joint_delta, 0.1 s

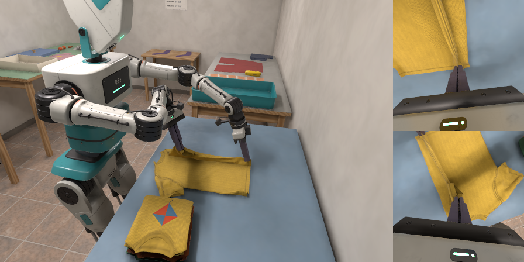R joints 83 0 -93 105 64 -98 135, 380 59 74, 33 -6 -94, -48 -87 -12, 3. L joints 86 10 -100 50 80 -65 -136, 681 100 40, 33 0 -94, 0 100 0, 2. Torso joints 359. Base. Camera 639 -863 691, -17 86 -49, 98 21 3

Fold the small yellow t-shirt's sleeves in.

R478519502493505495539499 L495491500491497503501499 B500500500
